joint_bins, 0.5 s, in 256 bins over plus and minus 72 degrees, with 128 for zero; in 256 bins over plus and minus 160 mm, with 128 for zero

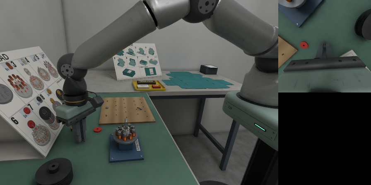R joints -12 64 -17 64 19 55 27, 706 40 818, 0 1 -100, 56 83 0, 9. Torso joints 530. Base. Camera 588 476 1133, -14 -93 -35, -99 14 4

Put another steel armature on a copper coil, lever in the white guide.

128 125 128 130 128 129 128 14 128 128 128 128
